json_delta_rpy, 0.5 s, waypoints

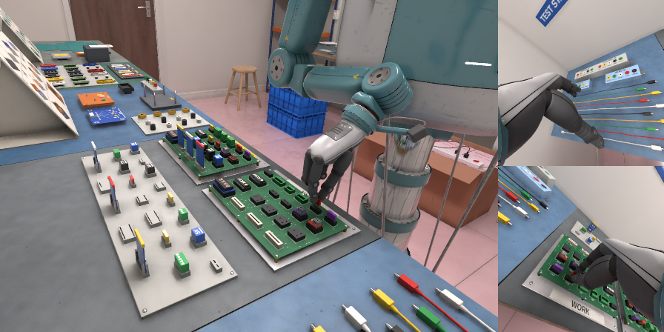R 296 -150 45, 10 -7 -99, 76 -64 12, 0, tips 15 40 124, 16 55 125, 7 45 63. L 491 113 307, 0 0 -100, -100 0 0, 96, tips 15 12 123, 21 -106 124, 4 -106 125. Base. Camera 801 -82 356, -82 -33 -47, -40 91 5

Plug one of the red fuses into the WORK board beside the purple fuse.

{"right": {"position": {"x": 0.3, "y": 0.2, "z": -7.3}, "rotation": {"roll": 0.1, "pitch": 0.0, "yaw": 0.0}, "thumb": {"thumb_x": 1.8, "thumb_y": 11.5, "thumb_z": -3.9}, "index": {"index_x": 1.6, "index_y": -10.8, "index_z": -4.3}, "middle": {"middle_x": 0.0, "middle_y": 0.1, "middle_z": 0.0}}, "left": {"position": {"x": -0.1, "y": 0.1, "z": 0.1}}, "base": {"forward": -0.2, "left": 0.3, "turn_left": 0.0}}
